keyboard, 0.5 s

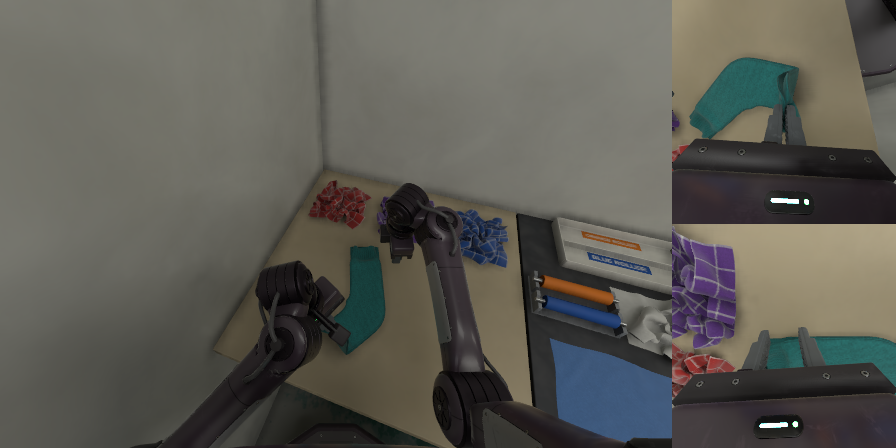R 154 596 426, 7 98 16, -2 16 -99, 36. L -16 569 226, 28 95 11, -70 28 -65, 4. Base. Head 0 49. Camera 1465, 0 75 66, 100 0 0

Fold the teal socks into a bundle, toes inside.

R> d16 r2 s13 j1 L> d15 r6 w12 i1 q2 j1
